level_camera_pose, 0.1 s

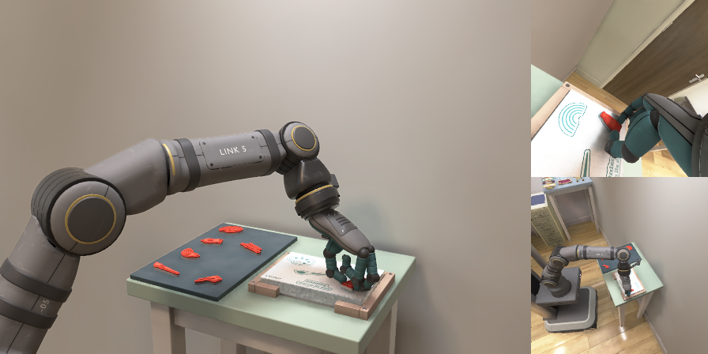R 118 355 709, 0 100 1, 67 1 -74, 8, tips 14 24 91, 15 52 92, 5 38 53. Base. Camera 378, 0 26 97, 100 1 0
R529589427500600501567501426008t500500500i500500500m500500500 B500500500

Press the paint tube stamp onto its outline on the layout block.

R529589427500600501567501426000t500506497i501492496
